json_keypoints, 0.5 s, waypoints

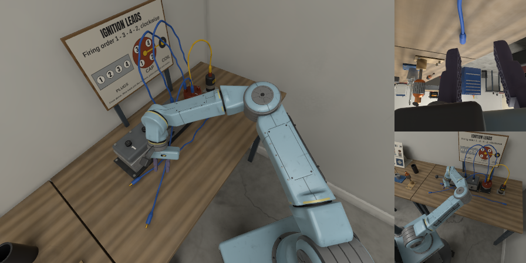R 467 347 108, -41 27 -87, -33 -93 -14, 31. Base. Camera 123 258 711, 60 -13 -79, -29 -95 -6
{"arm": {"points": [516.3, 313.9, 213.1, 476.0, 370.7, 112.0, 458.8, 322.7, 105.0]}, "base": [0.0, 0.0, 0.000]}

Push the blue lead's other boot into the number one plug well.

{"arm": {"points": [426.5, 395.4, 127.3, 358.2, 465.8, 53.4, 332.1, 421.4, 53.2]}, "base": [0.1, 0.2, 0.000]}
